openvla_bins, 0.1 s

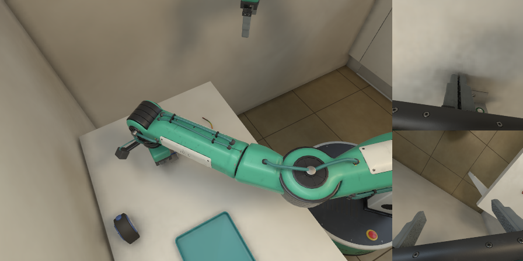R 167 -342 794, 7 55 84, -31 81 -50, 110. L -106 88 784, 7 55 83, -45 -73 52, 2. Camera 718, -7 -55 -83

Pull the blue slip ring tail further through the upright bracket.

128 128 128 128 128 128 255 128 128 128 128 128 128 0
